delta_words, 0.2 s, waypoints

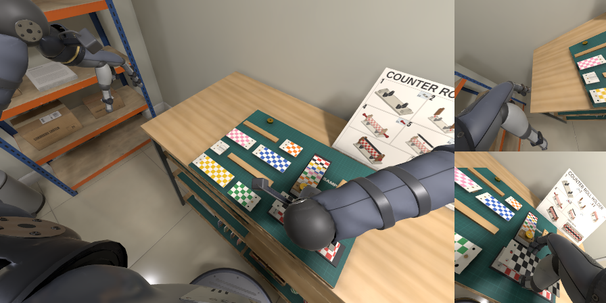R 187 482 185, 2 100 2, 67 -3 74, 52, tips 15 13 124, 24 79 125, 6 80 125, -10 43 56, -22 42 51. L -274 288 428, 0 100 0, -30 0 -95, 96, tips 15 12 123, 23 -106 124, 6 -106 125, -10 -40 67, -21 -39 60. Base. Head 17 51. Camera 559, 0 78 63, 100 0 0

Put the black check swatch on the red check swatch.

R down 4 tipnear 1 tipright 1 close 15t501513499i499494500m501495499r500500500l501499500 L right 0t500500500i499500500m500500500r500500500l500500500 B500500500
